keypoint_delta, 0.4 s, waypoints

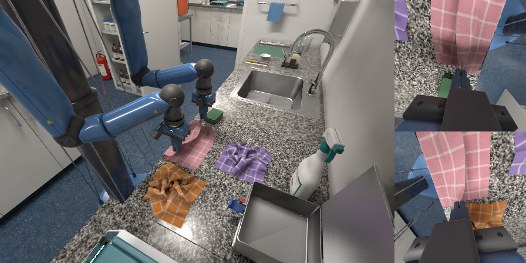R -73 509 481, 0 100 0, 90 0 -44, 2. L 32 510 689, 0 100 0, -89 0 45, 3. Base. Camera 580, 0 66 75, 100 -1 0

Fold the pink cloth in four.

R500500500497500501505500497 L499500500497499502505499498
